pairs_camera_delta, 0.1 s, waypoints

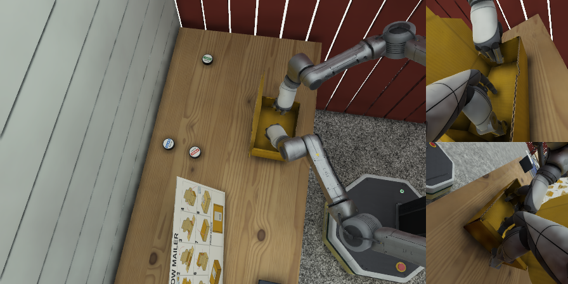R 278 -158 1466, -20 6 98, -19 98 -10, 2, tips 17 36 123, 23 57 121, 7 51 68, -11 47 60. L 262 -7 1439, 7 32 94, 39 86 -32, 46, tips 12 -9 133, 16 -94 135, 7 -47 80, -11 -44 71. Base. Camera 1388, -7 -33 -94

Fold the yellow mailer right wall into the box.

R: position x=+0 y=-2 z=+1 rotation rx=-4.1 ry=-0.6 rz=+0.4 grip=-1 thumb thumb_x=+5 thumb_y=+21 thumb_z=-10 index index_x=-1 index_y=-11 index_z=-7 middle middle_x=+0 middle_y=-2 middle_z=+0 ring ring_x=+0 ring_y=+0 ring_z=+0 | L: position x=+1 y=+7 z=+13 rotation rx=-0.6 ry=+0.0 rz=-1.2 grip=-4 thumb thumb_x=+1 thumb_y=-5 thumb_z=+1 index index_x=+0 index_y=-2 index_z=+0 middle middle_x=+0 middle_y=+0 middle_z=+0 ring ring_x=+0 ring_y=+0 ring_z=+0 | base forward=+0 left=+0 turn_left=+0.0
